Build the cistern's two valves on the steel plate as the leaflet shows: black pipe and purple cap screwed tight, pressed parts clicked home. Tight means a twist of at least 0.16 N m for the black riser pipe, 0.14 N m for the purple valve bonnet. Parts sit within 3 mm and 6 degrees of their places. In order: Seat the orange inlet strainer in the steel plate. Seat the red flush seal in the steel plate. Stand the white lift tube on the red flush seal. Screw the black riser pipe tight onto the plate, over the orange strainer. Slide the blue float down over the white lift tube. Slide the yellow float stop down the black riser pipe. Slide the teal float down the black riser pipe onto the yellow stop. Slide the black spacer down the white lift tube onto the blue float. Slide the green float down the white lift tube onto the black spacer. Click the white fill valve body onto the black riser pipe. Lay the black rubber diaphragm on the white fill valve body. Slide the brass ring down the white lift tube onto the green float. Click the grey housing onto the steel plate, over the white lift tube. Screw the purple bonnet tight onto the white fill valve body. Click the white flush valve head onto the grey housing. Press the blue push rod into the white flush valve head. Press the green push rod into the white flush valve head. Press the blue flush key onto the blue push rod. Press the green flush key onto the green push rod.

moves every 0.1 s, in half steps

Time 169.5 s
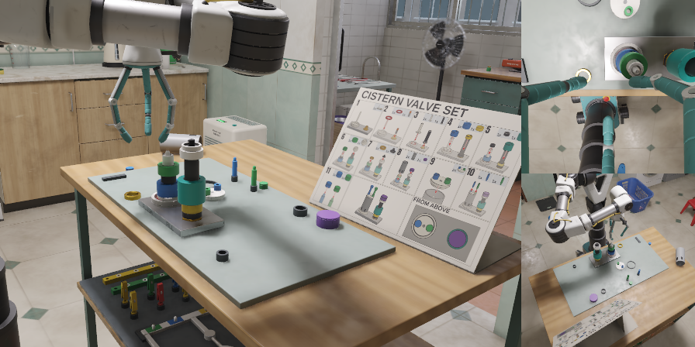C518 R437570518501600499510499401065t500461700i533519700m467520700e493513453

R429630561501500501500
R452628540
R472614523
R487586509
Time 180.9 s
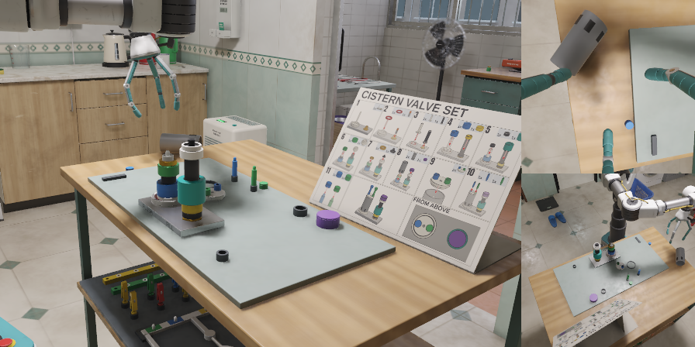C518 R430574615524597497500497400110t500439700i553531700m447530700e449505536

R550568594507516481500
R536570570505510487500
R520560540505506489500
R509544520
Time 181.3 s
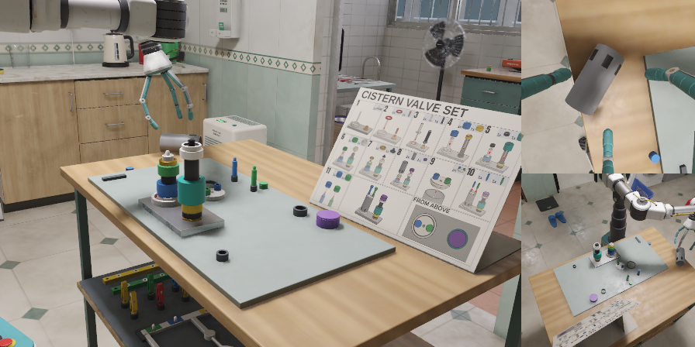C518 R438585628531595496492499400110t500439700i553531700m447530700e443509546

R503526508
R498510501502500499500
hold
R497498499
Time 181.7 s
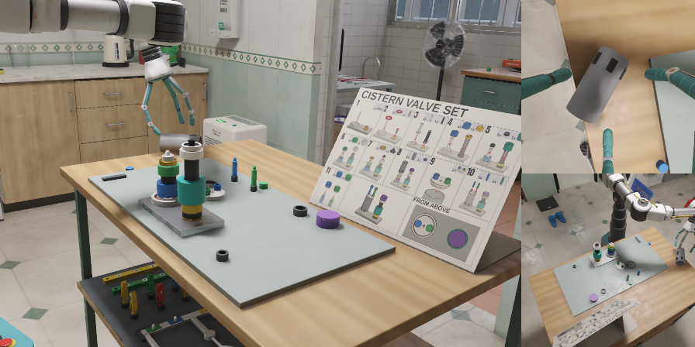C518 R438588630532595497492500400110t500439700i553531700m447530700e442511547

hold
hold
R490524500500502500500t500504500i496497500m504498500
R484548501
R487564499500502500500t500504500i496498500m504498500
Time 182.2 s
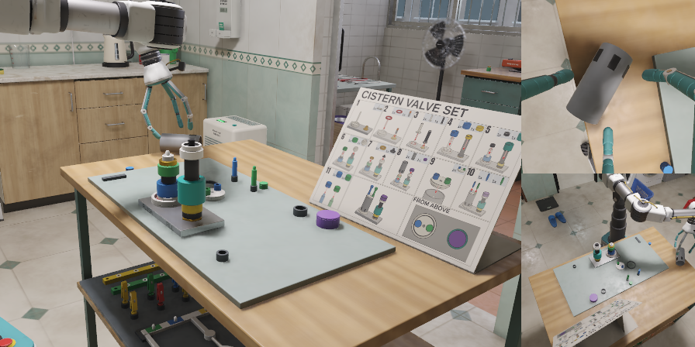C518 R437593630532595497491500400102t500443700i549528700m450529700e442512547

R497560499500502500500t500505500i496498500m504498500
R505548497i496498500m504498500
R508540497t500505500i496497500m504498500
R506528498t500505500i496497500m504498500
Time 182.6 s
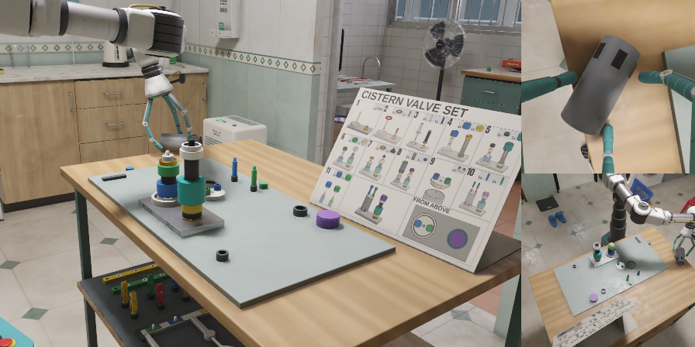C518 R438601629532595497490500400091t500449700i544525700m455526700e441517548

R504520499t500505500i496498500m504498500
Rt500505500i496498500m504497500
R500506500t500505500i496498500m504497500
Rt500505500i496497500m504497500
